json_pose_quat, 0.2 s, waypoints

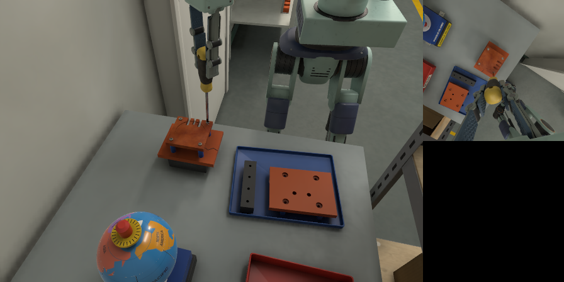R 413 -334 269, 0 -1 -100, -74 -67 1, 31. Base. Camera 902 -241 589, -65 -12 -75, -15 99 -3
{"arm": {"position": [0.413, -0.334, 0.269], "rotation": [0.006, 0.914, -0.407, 0.004], "gripper": 0.031}, "base": [0.000, 0.000, 0.000]}

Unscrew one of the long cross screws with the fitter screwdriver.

{"arm": {"position": [0.412, -0.333, 0.269], "rotation": [0.005, 0.980, -0.198, 0.005], "gripper": 0.022}}
